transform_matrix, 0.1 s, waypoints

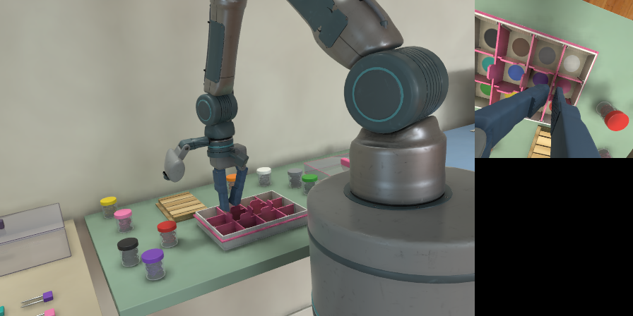R 463 104 71, 0 1 -100, 8 100 1, 10. Base. Camera -428 563 482, 84 -47 -28, -51 -85 -10
matrix: -0.997 0.080 -0.001 0.463 0.080 0.997 0.012 0.104 0.002 0.012 -1.000 0.071; gripper: 0.010
base: 0.000 0.000 0.000

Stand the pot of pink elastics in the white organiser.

matrix: -1.000 -0.007 -0.001 0.485 -0.007 1.000 0.027 0.131 0.001 0.027 -1.000 0.090; gripper: 0.049
